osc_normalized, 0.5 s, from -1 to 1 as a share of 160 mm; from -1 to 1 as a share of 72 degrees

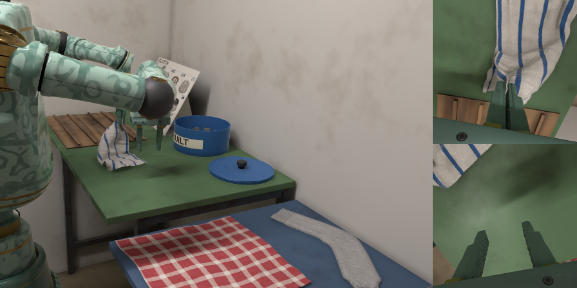R 425 44 108, -2 0 -100, 100 -3 -2, 45. L 383 292 119, 0 0 -100, -99 -15 0, 2. Base. Camera 144 -1140 537, 37 87 -32, 93 -36 7

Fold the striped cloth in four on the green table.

[0.033, 0.095, -0.020, -0.002, -0.002, 0.029, 0.18, 0.002, 0.002, -0.007, 0.000, 0.000, 0.000, 0.99, 0.000, 0.000, 0.000]
